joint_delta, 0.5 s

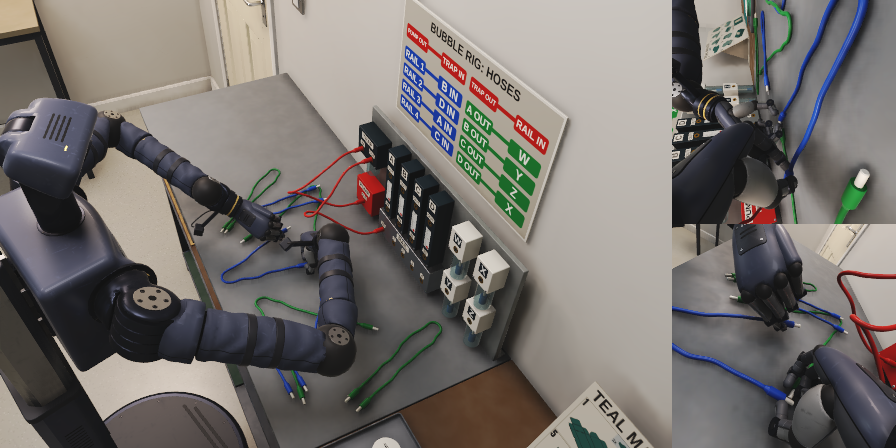R joints 64 39 -78 91 87 -52 -14, 529 -73 4, -15 7 -99, 46 89 -1, 8, tips 18 31 106, 18 63 107, 6 43 74, -10 40 66, -21 39 60. L joints 72 44 -99 115 24 -29 -6, 529 41 34, 73 -6 -68, 8 100 0, 0, tips 16 -36 124, 16 -58 125, 7 -45 63, -10 -43 56, -22 -42 51. Torso joints 678. Base. Camera -78 -871 1157, 47 53 -71, 75 -66 0

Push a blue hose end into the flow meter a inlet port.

R491497498492497508492499t500502501i500498500m500500501r500500501l500500501 L500500500499501501500499t500488496i502513495m500500500r500500500l501500500 B500500500
